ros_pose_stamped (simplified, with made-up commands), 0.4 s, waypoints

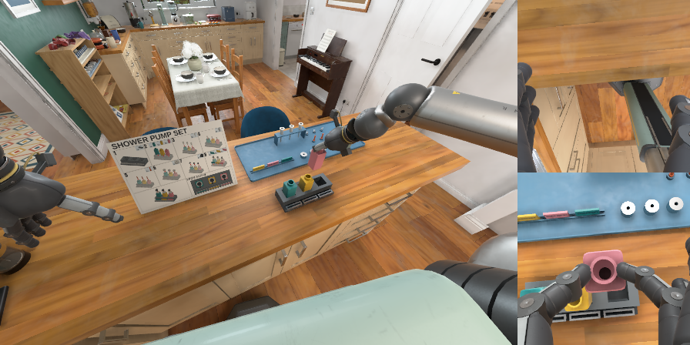R 578 -363 1158, 58 7 -81, 15 -99 3, 22, tips 0 -21 145, 23 82 144, 0 19 146, -23 77 145. L 376 330 1239, 0 0 -100, 0 -100 0, 126, tips 0 76 145, 23 -74 147, 0 -74 147, -23 -74 147. Base. Camera 131 -17 1590, 65 -14 -75, -22 -98 0
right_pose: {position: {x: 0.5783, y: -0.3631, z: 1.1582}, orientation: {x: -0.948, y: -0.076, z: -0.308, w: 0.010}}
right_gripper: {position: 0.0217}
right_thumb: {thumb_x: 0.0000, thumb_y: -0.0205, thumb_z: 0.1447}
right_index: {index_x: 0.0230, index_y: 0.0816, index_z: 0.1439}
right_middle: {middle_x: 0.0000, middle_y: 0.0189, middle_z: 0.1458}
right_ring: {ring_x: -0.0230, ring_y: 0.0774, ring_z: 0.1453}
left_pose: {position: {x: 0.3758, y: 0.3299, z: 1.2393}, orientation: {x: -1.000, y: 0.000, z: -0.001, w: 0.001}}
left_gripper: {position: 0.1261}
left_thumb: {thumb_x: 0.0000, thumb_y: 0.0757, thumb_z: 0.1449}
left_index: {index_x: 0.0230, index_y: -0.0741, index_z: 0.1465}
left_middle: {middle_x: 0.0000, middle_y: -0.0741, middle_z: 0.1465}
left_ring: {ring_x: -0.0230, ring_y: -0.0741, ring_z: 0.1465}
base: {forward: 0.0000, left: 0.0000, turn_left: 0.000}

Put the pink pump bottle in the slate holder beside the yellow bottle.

right_pose: {position: {x: 0.5440, y: -0.3964, z: 1.1156}, orientation: {x: -0.951, y: -0.076, z: -0.301, w: 0.009}}
right_gripper: {position: 0.0074}
right_thumb: {thumb_x: 0.0000, thumb_y: -0.0135, thumb_z: 0.1421}
right_index: {index_x: 0.0230, index_y: 0.0813, index_z: 0.1440}
right_middle: {middle_x: 0.0000, middle_y: 0.0078, middle_z: 0.1420}
right_ring: {ring_x: -0.0230, ring_y: 0.0780, ring_z: 0.1449}
left_pose: {position: {x: 0.3758, y: 0.3294, z: 1.2394}, orientation: {x: -1.000, y: 0.000, z: 0.001, w: 0.001}}
base: {forward: 0.0001, left: 0.0006, turn_left: 0.000}
